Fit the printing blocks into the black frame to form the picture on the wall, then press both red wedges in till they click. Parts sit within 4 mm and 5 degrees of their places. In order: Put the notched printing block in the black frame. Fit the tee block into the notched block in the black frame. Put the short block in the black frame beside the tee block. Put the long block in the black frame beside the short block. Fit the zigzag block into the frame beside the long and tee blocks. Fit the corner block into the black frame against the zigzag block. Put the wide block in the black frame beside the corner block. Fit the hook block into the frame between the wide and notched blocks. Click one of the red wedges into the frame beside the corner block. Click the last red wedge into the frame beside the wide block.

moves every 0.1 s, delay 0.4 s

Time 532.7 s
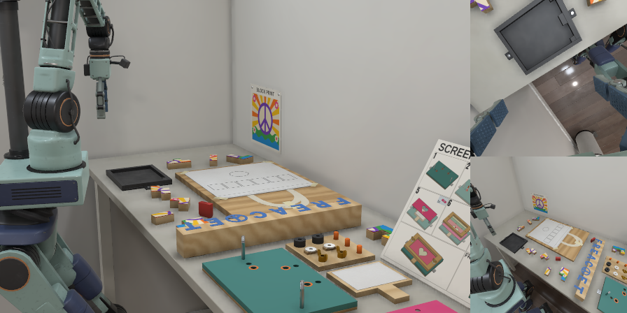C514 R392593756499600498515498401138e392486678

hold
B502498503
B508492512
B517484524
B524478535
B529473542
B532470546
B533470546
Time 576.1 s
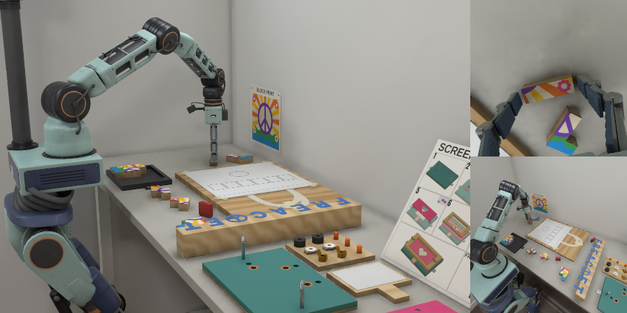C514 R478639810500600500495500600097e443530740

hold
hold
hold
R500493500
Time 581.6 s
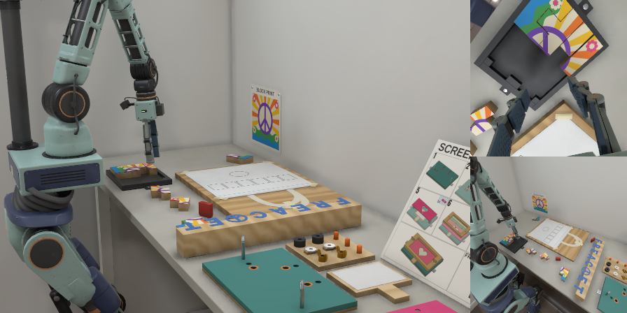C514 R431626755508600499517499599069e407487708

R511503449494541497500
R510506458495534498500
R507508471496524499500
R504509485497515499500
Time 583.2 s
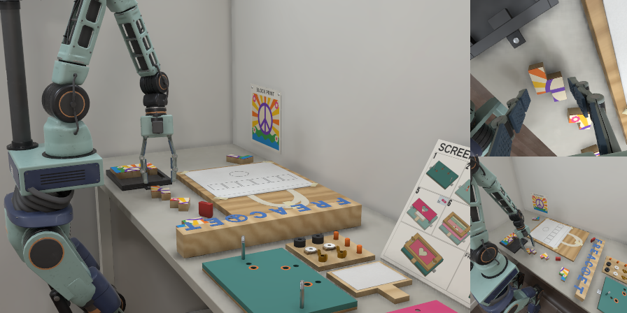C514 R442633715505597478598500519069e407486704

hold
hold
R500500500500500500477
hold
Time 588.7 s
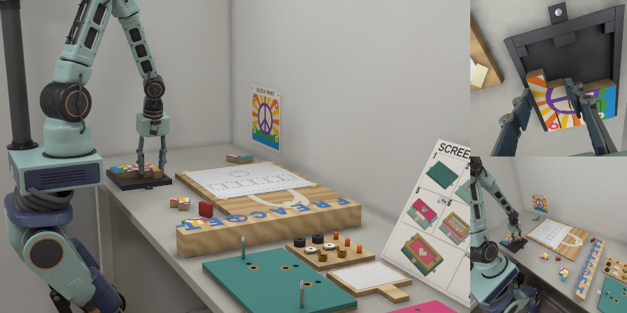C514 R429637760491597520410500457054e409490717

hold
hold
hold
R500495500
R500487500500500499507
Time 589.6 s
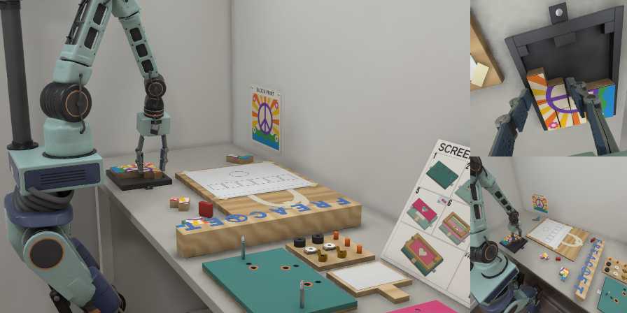C514 R429634760490597520410500456065e407489716

R532498445494511499500
R536501446494510499500
R536501445494510499500
R532501443494511498500
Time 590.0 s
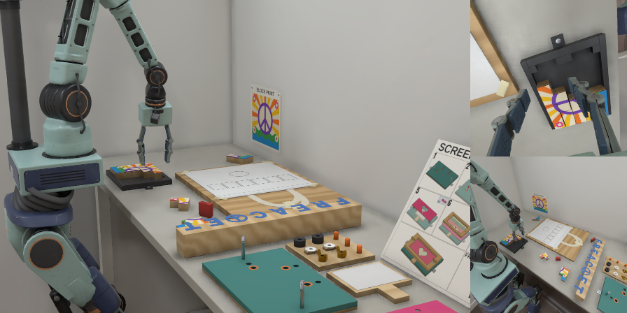C514 R435626747493598518407500464070e401485707

R526501439494511498500
R521501436493511499500
R515504439493510500500
R509507445494509500500
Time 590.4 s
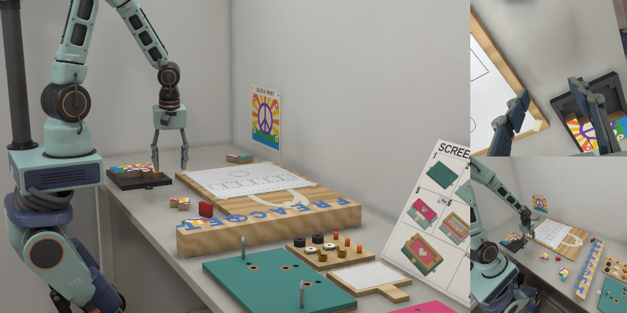C514 R451626723497599512402500480070e403484702

R505510459495507499500
R502513477497505499500
R500511491498503500500
hold
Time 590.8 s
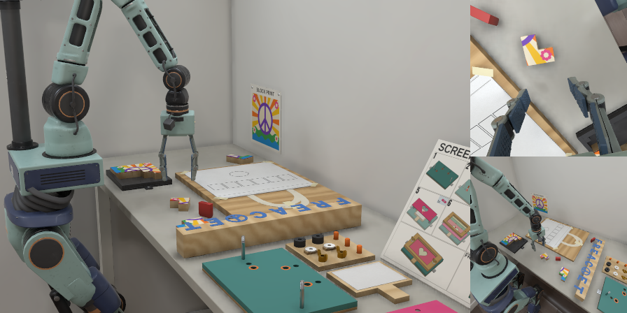C514 R459626697499600504400499495070e408485699

hold
hold
R500506500
R501513501
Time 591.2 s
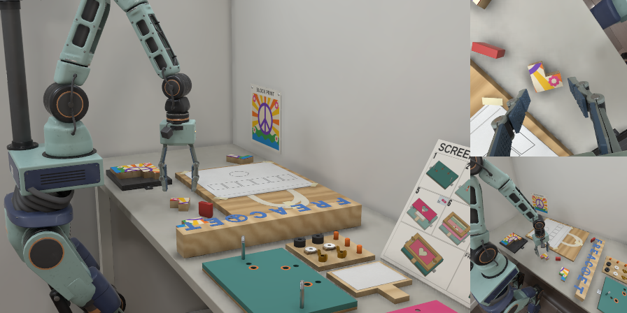C514 R460631688500600501400500502070e413487698

R501516501500501500500
R500514500
R499511500
R500508500
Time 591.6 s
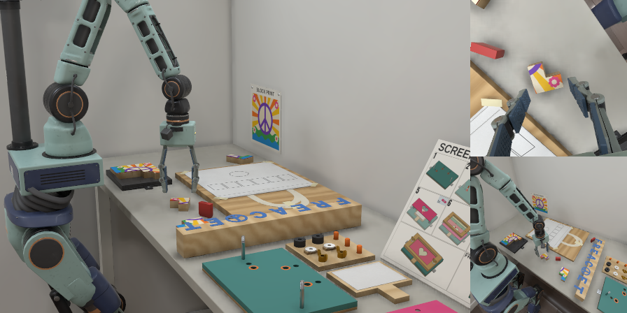C514 R460634688500600500400500502070e416488700

R500504500
R500501500
hold
R500500500500500500477
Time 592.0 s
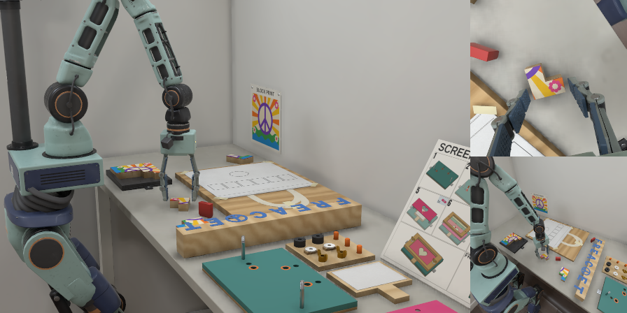C514 R460638688500600500400500503070e421490700

hold
hold
hold
hold
hold
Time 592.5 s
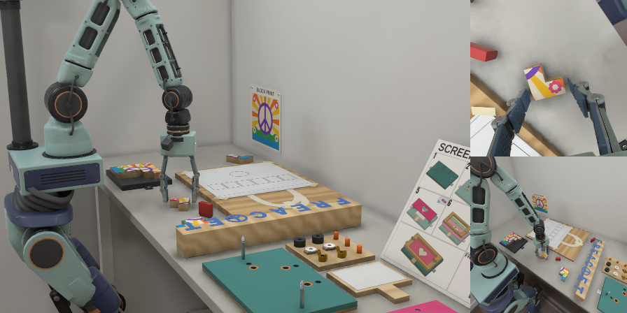C514 R460639688500600500400500503070e422491700

hold
R501500500500500500490
hold
R500500500
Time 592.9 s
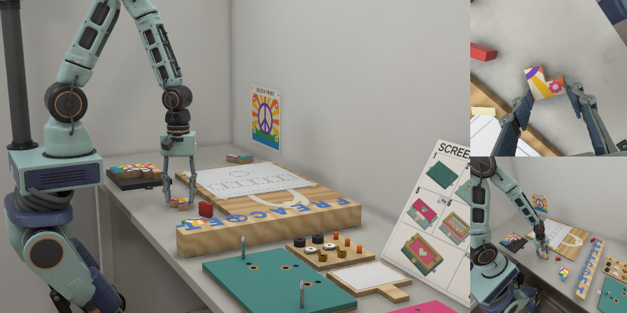C514 R460639688500600500400500503054e422491700

hold
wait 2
R500493500
R500485501500498500500
R500476506500492500500
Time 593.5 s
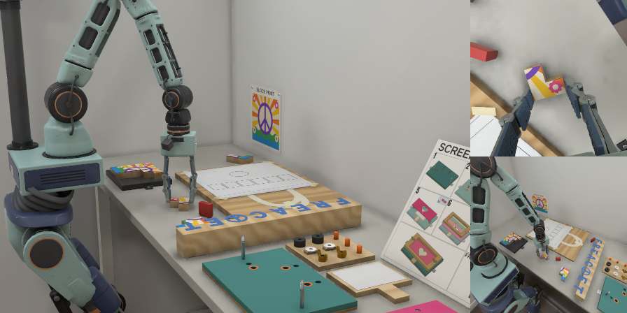C514 R460639688500600500400500503054e422491700

R500473512500483500500
R499478520500470500500
R498488525500460500500
R497495528500456501500
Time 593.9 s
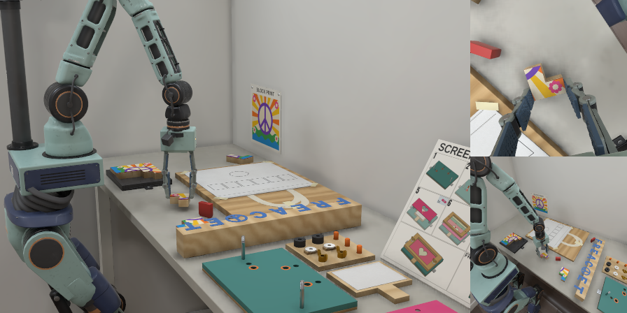C514 R460633689500600500400500498054e416488699

R496498530500455501500
R494500530500455500500
R493500529501455500500
R492500528501455500500
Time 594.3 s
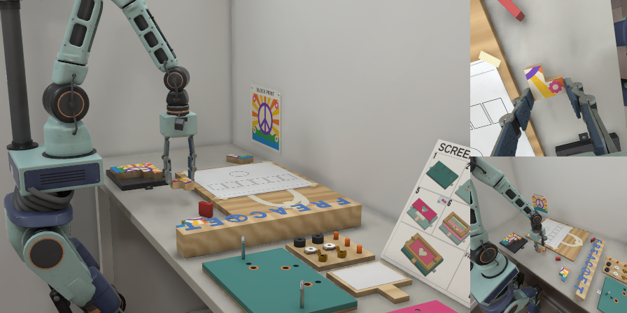C514 R459626699500600500416500445054e408485698

R491500528501455500500
R489500528500455501500
R488500527500455501500
R487500527501455500500
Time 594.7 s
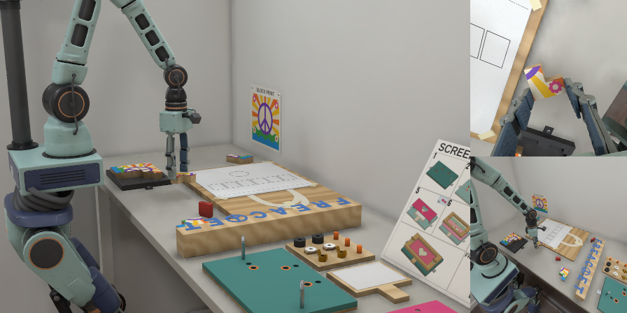C514 R456626711500600499463499407054e407485699

R486499526501456500500
R484499526501454501500
R484500525500454501500
R483501524500455500500
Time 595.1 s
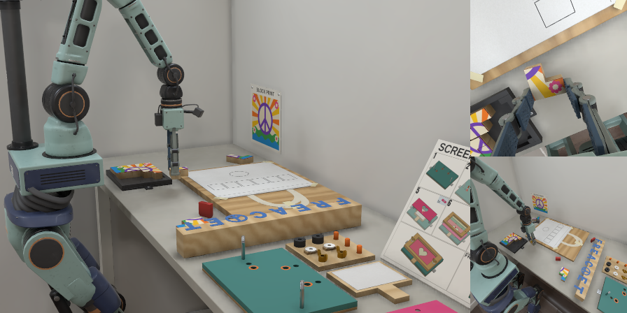C514 R451626723500600499531499405054e406485701

R482501523501456500500
R482501523501455501500
R483501523501455501500
R486504523501458501500
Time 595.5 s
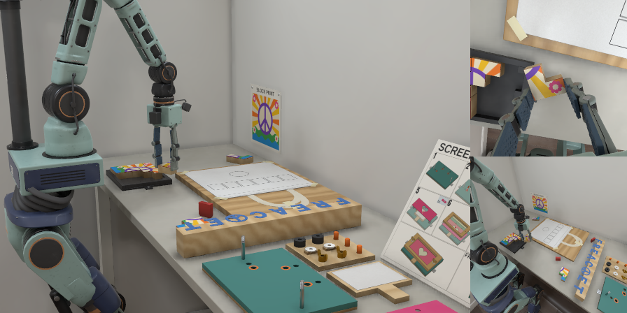C514 R443626735501600499589499454054e404485703

R490506521501464500500
R495508513500476500500
R498508506500486500500
R499505501
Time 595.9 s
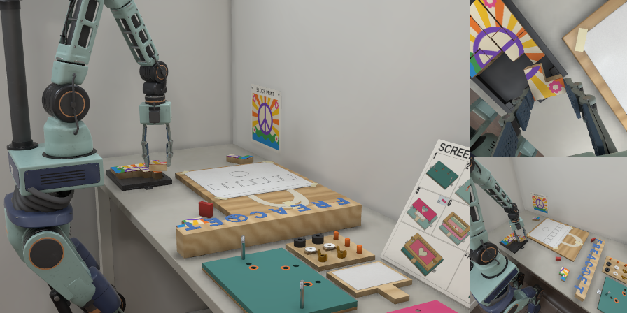C514 R435627745501600500598499520054e405485705

R500501500501499500500
R500500500
hold
hold
